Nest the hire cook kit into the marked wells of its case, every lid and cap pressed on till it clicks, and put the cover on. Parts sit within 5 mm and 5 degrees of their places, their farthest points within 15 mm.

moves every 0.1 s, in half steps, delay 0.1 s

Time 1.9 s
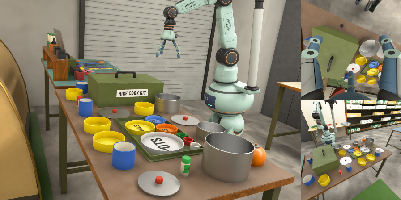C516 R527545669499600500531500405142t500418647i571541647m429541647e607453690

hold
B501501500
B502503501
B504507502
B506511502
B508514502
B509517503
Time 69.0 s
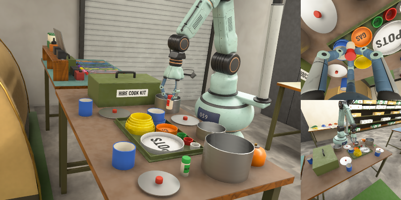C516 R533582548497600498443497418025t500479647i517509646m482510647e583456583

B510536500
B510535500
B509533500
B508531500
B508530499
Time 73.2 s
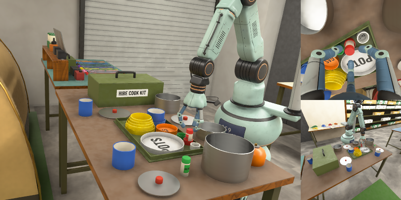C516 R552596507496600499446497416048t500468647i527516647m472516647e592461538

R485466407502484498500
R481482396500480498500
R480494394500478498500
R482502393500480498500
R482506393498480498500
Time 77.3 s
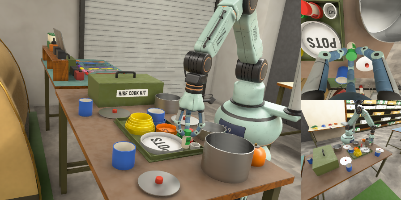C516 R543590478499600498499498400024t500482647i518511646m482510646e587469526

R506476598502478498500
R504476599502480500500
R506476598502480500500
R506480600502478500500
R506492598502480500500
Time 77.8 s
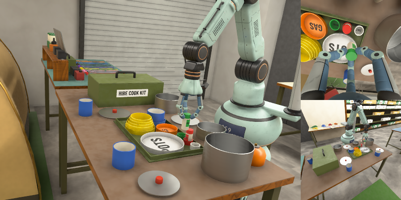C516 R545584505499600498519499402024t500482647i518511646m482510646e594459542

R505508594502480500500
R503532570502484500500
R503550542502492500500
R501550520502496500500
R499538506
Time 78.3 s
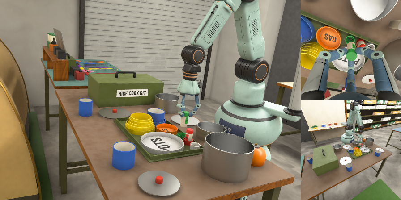C516 R546593522500600499531499405024t500482647i518511646m482510646e591460545

R500524502
R500514500
hold
hold
R500500500
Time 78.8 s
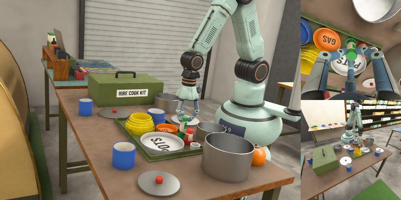C516 R546597522500600499531500405024t500482647i518511646m482510646e588461544

hold
R500502500
R500510502498500500500
R503520504498500502500
R503530504
R500534502
R500526500i487491493m514493493
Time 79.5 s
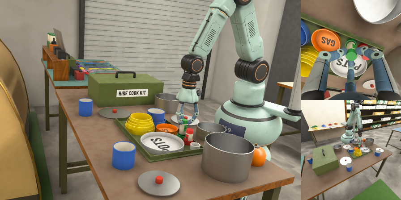C516 R546602523499600499531499405024t500482647i518511646m482510646e584464542

R500516500
R500508500
hold
hold
Rt500508496i490494495m510494495
R500498500t500503499i496498499m504498499
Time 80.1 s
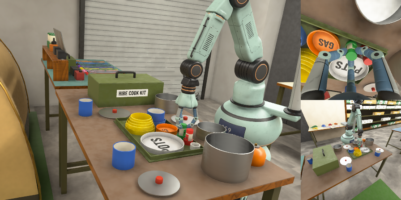C516 R546605523499600499531499405024t500482647i518510646m482510646e583465541

Rt500499500i501500500m499501500
R500496500t500497500i503501500m497502500
R500486500t500495500i504502500m496502500
R504474497500502500500t500486500i511506500m490506500
R521464491500508500500t500489500i507505500m492504500
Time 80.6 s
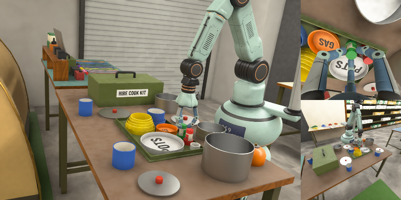C516 R546603522499600499531499405033t500477647i522512647m479513647e585464542

R542460483500514500500
R566470473500522500500t500499500i501501500
R585484464500530500500
R591494461500532498500
R591498461502532498500
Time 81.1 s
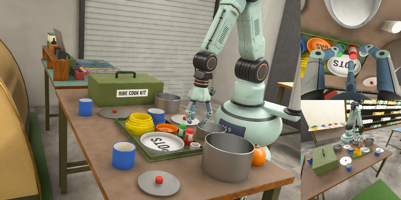C516 R563595515498600499511499401049t500467647i528516647m472516647e599457543

R591500461502532498500
R589502461500530498500
R578506467498528498500
R561512474500522498500
R538518484500514498500
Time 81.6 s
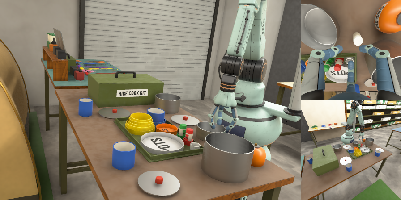C516 R586596505498600500483499401049t500468647i528516647m472516647e606457540

R517520491
hold
R500504500
hold
R500500500
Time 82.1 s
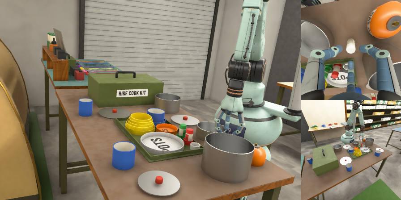C516 R589599504499600500479499402049t500468647i528516647m472516647e605458537

R500502500
R500518500
R498534500
R498538500
R500532500
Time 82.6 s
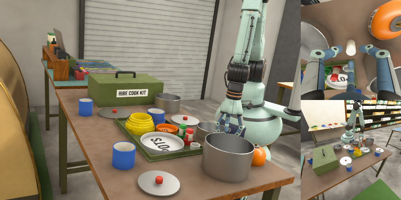C516 R589604504499600500479500402049t500468647i528516647m472516647e601461531

R502518500
R500504500498500500500
hold
R500500502
Rt500507500i495497500m506497500
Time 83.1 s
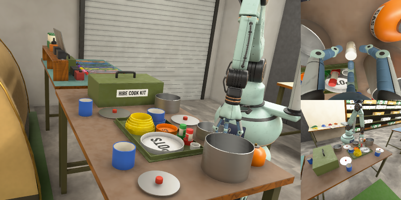C516 R589607504499600499479499402049t500468647i528516647m472516647e600462529

Rt500513500i489494500m511494500
Rt500513500i489494500m511494500
Rt500506500i492495500m508495500
Rt500504498i495497498m505497498
Rt500508496i491494495m510494495
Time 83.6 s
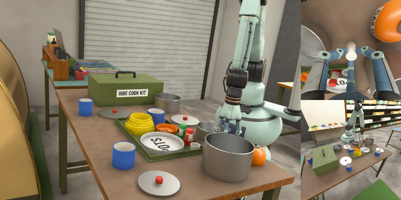C516 R589607504499600499479499402027t500479647i519511648m481511648e600462529

Rt500512494i486492492m514492492
Rt500511495
R500498500m513493493
R500488498
R498474498t500510496
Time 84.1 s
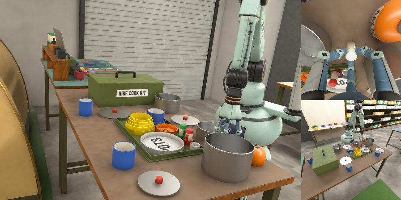C516 R589606504499600499479499402025t500481646i518510646m482510646e601462530

R492460499500502500500
R479452497500506500500
R452458492500512500500
R427468486500518500500
R412476482500520500500
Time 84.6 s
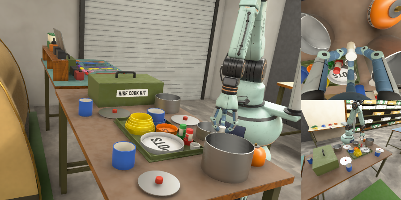C516 R579596502499600499471498404025t500481646i518510646m482510646e603458539

R408482483502522500500
R417490487502520502500
R429498489500518502500
R454510491
R477518496500504502500
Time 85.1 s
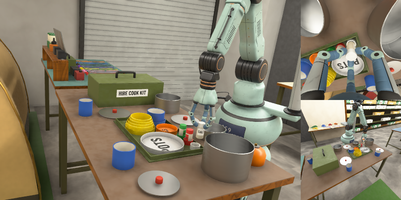C516 R559594499499600499456499410025t500481646i518510646m482510646e595461536

R492518499500502502500
R500510498
R502506500
hold
hold
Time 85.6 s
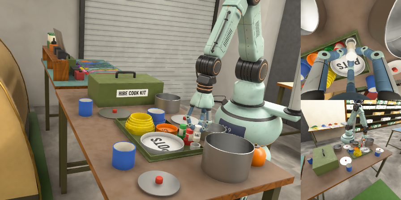C516 R558597498499600500455499411025t500481646i518510646m482510646e593463534

hold
R500510502498500498500
R501524504
R498534502500500498500
R500538500
R500530500
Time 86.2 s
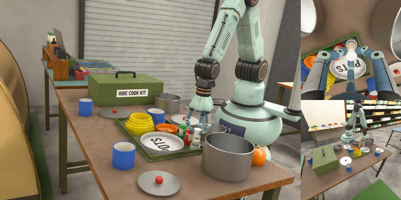C516 R558602499500600499455499411025t500481646i518510646m482510646e589466531

R500518500
R500508500
hold
hold
Rt500505498i493497497m507497497
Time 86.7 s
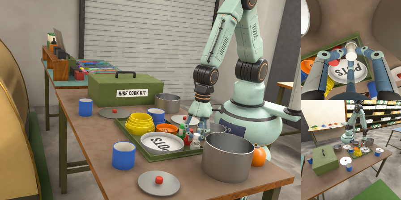C516 R558606499500600499455499411025t500481646i518510646m482510646e587468530

R500498500t500499500i499500500m501500500
Rt500498500i502501500m498501500
R500498500t500496500i503502500m497502500
R500488500t500489500i509505500m491505500
R502474500t500478500i518511500m481511500
R509454503500502500500t500478500i518511500m482511500
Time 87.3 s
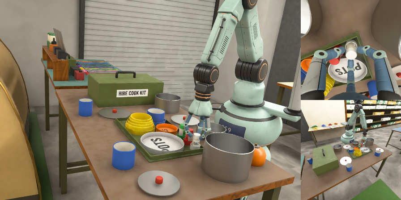C516 R558603499500600499455499411049t500467647i528516647m472516647e589466531

R519440505500504500500t500486500
R545440513500506500500
R570452519500508500500
R586474520502510500500i501500500
R594494517502510498500
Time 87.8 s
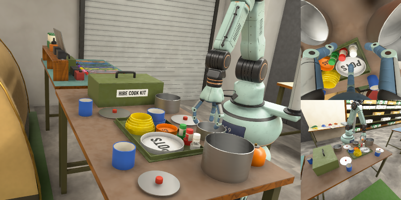C516 R573590502499600499449499414077t500453647i540524647m460523647e603456542

R596504506500512498500
R596506492500512500500
R593506475500512500500
R587506461500512498500
R581508450502512498500
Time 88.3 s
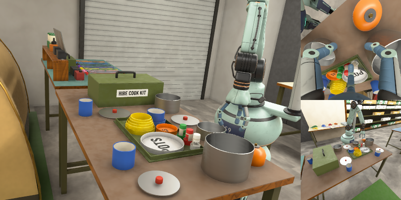C516 R598591499499600499440498420077t500453647i540523647m460524647e611455543

R575510441500512498500
R564514445500510498500
R550518457500508498500
R532520472
R516518485
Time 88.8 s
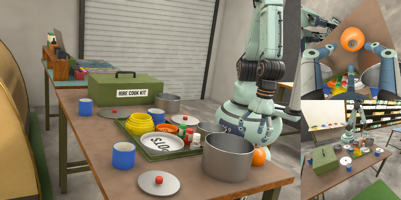C516 R614595486499600500433499426077t500453647i540523647m460524647e614458531

R505510495
hold
hold
R498512500t500494500i505503500m495503500
R498524500t500484500i514508500m486508500
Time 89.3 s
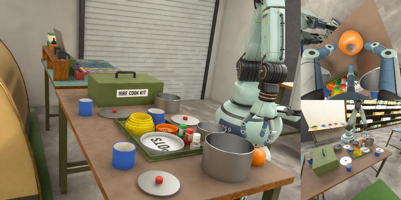C516 R614597486500600499433499426080t500452647i541524647m459524647e614459529

R498540500
R498554500
R500556500
R502548500
R502536500
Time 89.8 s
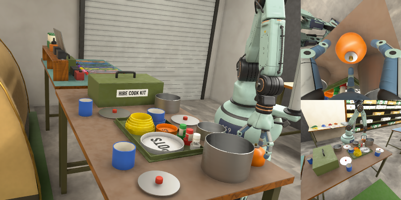C516 R614610486500600499433500426109t500438647i554531647m446531647e612467516

R500520500
R500510500
hold
hold
hold
Rt500515500i490494500m510494500
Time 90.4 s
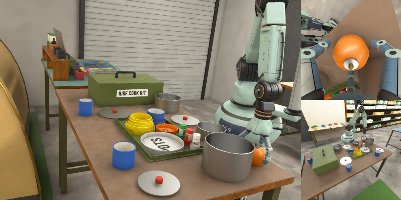C516 R614613486500600499433499426109t500437647i554531647m446531647e612469514

hold
Rt500511500i490494500m510494500
Rt500495500i496498500m504497500
Ri496498500m504498500
Rt500502500i487493499m513493499
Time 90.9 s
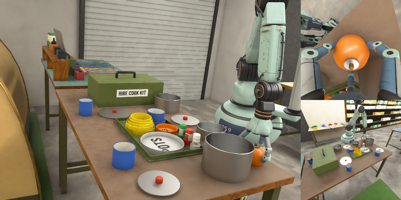C516 R614613486500600499433499426090t500446647i545526647m455526647e612469514

Rt500513499i478488496m522488496
Rt500515498i476487495m524487495
hold
hold
R498490500
R498476500i477489495
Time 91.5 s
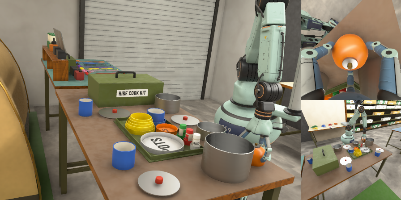C516 R614613486500600499433499426084t500448647i543523647m457523647e612468514

R500456500m523489495
R498430500500502500500
R493412507
R486404516500502500500
R472408529500504500500
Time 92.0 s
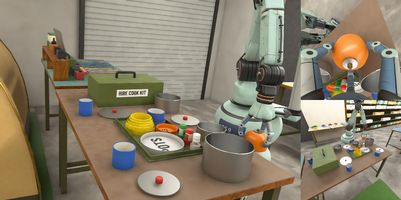C516 R612593487500600499432499426084t500448647i543523647m457523647e614457534

R457416546502508500500
R445440562502510500500
R437466571500510500500
R431488576500512502500
R426502577502512502500
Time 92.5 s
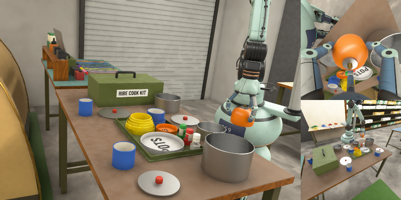C516 R597579504500600498426499433084t500448647i543523647m457523647e617451558

R421508576502512502500
R416510571502512502500
R413510563502512502500
R408510558502514502500
R403510552502514502500
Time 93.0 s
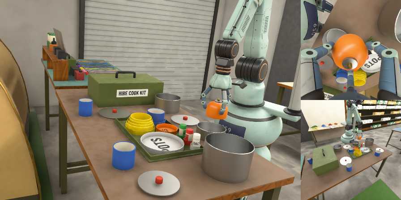C516 R574582523500600499419499442083t500446646i541524647m459525646e615451558

R400510545502512502500t500515499i481488496m520488496
R395512540502512502500
R394514534502512502500t500516499i482487496m518486496
R397520529503512504500
R397530527501512504500
